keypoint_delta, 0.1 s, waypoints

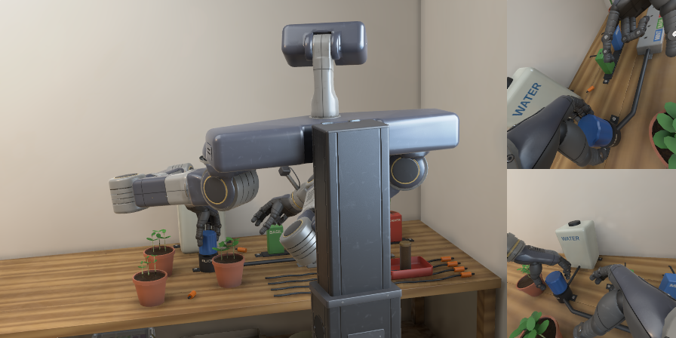R -12 614 2022, -71 69 -13, -18 0 98, 87, tips 15 -4 124, 24 98 125, 6 97 125, -10 40 66, -21 39 60. L -171 658 2049, -5 100 -8, -49 -10 -87, 64, tips 15 -7 125, 21 -86 126, 4 -86 125, -13 -86 121, -28 -88 109. Base. Camera 754, -1 21 98, 100 5 0

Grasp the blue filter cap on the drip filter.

R500500500t500501500i500500500m500500500r500500500l499500500 L497500503536501487483500506t500499500i500500500m500500500r500500500l500500500 B500500500
